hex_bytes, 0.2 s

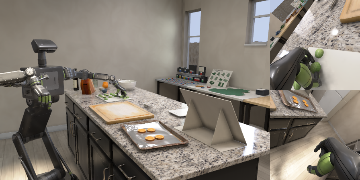R -554 364 1407, -1 100 0, 83 0 -55, 30, tips 15 15 125, 15 78 125, 7 44 74, -9 41 66, -21 39 60. L -138 519 2369, 1 100 -1, -97 1 24, 17, tips 17 -23 107, 18 -67 108, 6 -43 67, -10 -41 60, -21 -40 54. Base. Camera 534, 0 18 98, 100 0 0

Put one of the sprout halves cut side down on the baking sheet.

800800800800800800AFA800800800800800800800800800800800800800800800803806689800800800DBD800800800800800800800800800800800800800800800800800800
